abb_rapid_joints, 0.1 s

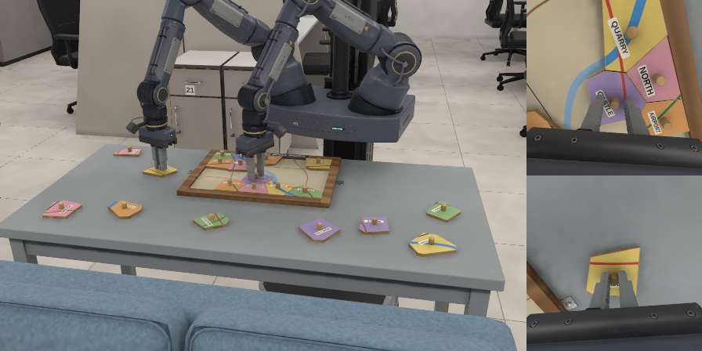R joints 28 44 -3 95 -28 33 2, 439 -412 803, -1 1 -100, -17 -99 0, 12. L joints -61 76 -33 88 30 39 94, 406 -111 809, 0 0 -100, 96 -29 0, 29. Torso joints 548. Base. Camera 1714 516 1450, -83 -38 -41, -41 91 -2
T_ROB_R: MoveAbsJ [27.9,44.3,-3.4,95.2,-27.5,33.5,1.7], vmax, fine, tool0;
T_ROB_R: g_MoveTo 11.9;
T_ROB_L: MoveAbsJ [-60.9,75.8,-33.1,88.0,30.2,39.2,93.8], vmax, fine, tool0;
T_ROB_L: g_MoveTo 29.0;
Set_torso [547.9];
Set_base [0.0,0.0,0.0];

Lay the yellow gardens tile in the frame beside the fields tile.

T_ROB_R: MoveAbsJ [27.2,42.6,-3.4,96.1,-27.8,34.4,1.4], vmax, fine, tool0;
T_ROB_R: g_MoveTo 8.0;
T_ROB_L: MoveAbsJ [-60.7,73.2,-33.3,88.5,28.0,40.8,90.6], vmax, fine, tool0;
Set_base [-0.1,-0.3,0.0];
